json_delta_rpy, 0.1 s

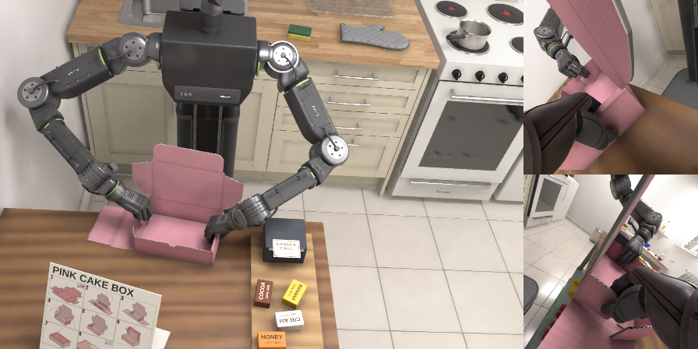R 387 -169 862, -1 18 -98, 25 95 17, 0, tips 13 33 104, 20 43 104, 6 42 105, -8 34 54, -18 33 49. L 439 56 846, 0 0 -100, 26 97 0, 3, tips 12 -34 103, 16 -50 105, 4 -50 104, -10 -49 102, -23 -48 91. Base. Camera 1424 27 2148, -69 9 -72, 2 99 10

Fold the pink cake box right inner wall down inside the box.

{"right": {"position": {"x": 1.0, "y": 0.4, "z": -1.3}, "rotation": {"roll": 0.2, "pitch": 0.7, "yaw": 0.3}, "little": {"little_x": 0.6, "little_y": 0.0, "little_z": -1.3}}, "left": {"grip": 0.00}}
